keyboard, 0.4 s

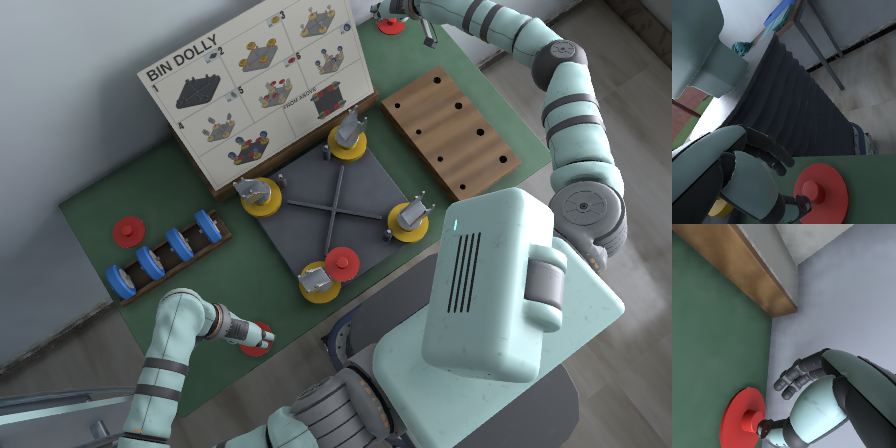R 134 1036 795, 8 89 45, -98 0 17, 32, tips 13 17 104, 20 62 105, 5 62 105. L -163 1036 48, 1 100 0, -98 1 18, 32, tips 13 -17 104, 20 -62 105, 5 -62 105. Base. Camera 1089, 0 96 26, 100 0 0

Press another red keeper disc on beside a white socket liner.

R> f1 w1 L> f11 s1 x1
